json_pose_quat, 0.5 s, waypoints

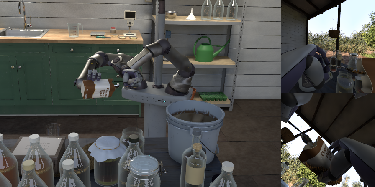R 830 -74 320, 92 38 -10, 4 17 98, 78, tips 18 1 137, 27 97 139, 5 93 138, -16 96 134. L 728 74 296, 77 24 -60, -12 -86 -49, 0, tips 18 -41 112, 24 -58 113, 5 -37 101, -11 -28 77. Camera 2185 616 856, -89 -30 -35, -33 94 3
{"right": {"position": [0.830, -0.074, 0.320], "rotation": [0.410, 0.368, 0.646, 0.529], "gripper": 0.078, "thumb": [0.018, 0.001, 0.137], "index": [0.027, 0.097, 0.139], "middle": [0.005, 0.093, 0.138], "ring": [-0.016, 0.096, 0.134]}, "left": {"position": [0.728, 0.074, 0.296], "rotation": [0.208, -0.879, 0.161, -0.399], "gripper": 0.000, "thumb": [0.018, -0.041, 0.112], "index": [0.024, -0.058, 0.113], "middle": [0.005, -0.037, 0.101], "ring": [-0.011, -0.028, 0.077]}}

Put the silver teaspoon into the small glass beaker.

{"right": {"position": [0.829, -0.074, 0.320], "rotation": [0.410, 0.367, 0.646, 0.529], "gripper": 0.062, "thumb": [0.018, 0.018, 0.137], "index": [0.027, 0.094, 0.139], "middle": [0.005, 0.085, 0.137], "ring": [-0.016, 0.095, 0.134]}, "left": {"position": [0.747, 0.124, 0.270], "rotation": [0.230, -0.875, 0.149, -0.399], "thumb": [0.018, -0.041, 0.111], "index": [0.024, -0.057, 0.113], "middle": [0.005, -0.038, 0.104], "ring": [-0.011, -0.028, 0.078]}}
